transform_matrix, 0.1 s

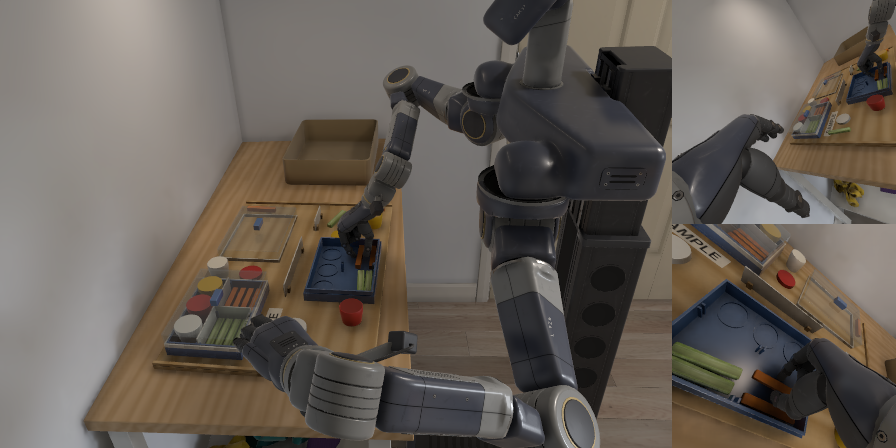R 374 -146 35, -14 1 -99, 99 -7 -14, 8, tips 16 30 124, 17 60 126, 7 45 62, -10 43 56, -22 42 51. L 403 438 248, 26 -31 -91, -59 70 -41, 96, tips 15 12 123, 21 -106 124, 4 -106 125, -13 -107 122, -28 -104 102. Base. Camera 230 926 788, 15 -84 -52, -99 -14 -6
right matrix: 0.073 0.987 -0.141 0.374 0.997 -0.072 0.010 -0.146 -0.001 -0.141 -0.990 0.035; gripper: 0.008; thumb: 0.016 0.030 0.124; index: 0.017 0.060 0.126; middle: 0.007 0.045 0.062; ring: -0.010 0.043 0.056; little: -0.022 0.042 0.051
left matrix: -0.765 -0.589 0.259 0.403 -0.644 0.699 -0.313 0.438 0.003 -0.406 -0.914 0.248; gripper: 0.096; thumb: 0.015 0.012 0.123; index: 0.021 -0.106 0.124; middle: 0.004 -0.106 0.125; ring: -0.013 -0.107 0.122; little: -0.028 -0.104 0.102
base: 0.000 0.000 0.000

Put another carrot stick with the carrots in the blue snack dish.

right matrix: 0.072 0.958 -0.277 0.373 0.997 -0.072 0.011 -0.144 -0.009 -0.277 -0.961 0.038; gripper: 0.010; thumb: 0.016 0.031 0.124; index: 0.016 0.063 0.125; middle: 0.007 0.044 0.067; ring: -0.010 0.041 0.060; little: -0.022 0.041 0.054
left matrix: -0.766 -0.589 0.259 0.403 -0.643 0.699 -0.313 0.438 0.003 -0.406 -0.914 0.249
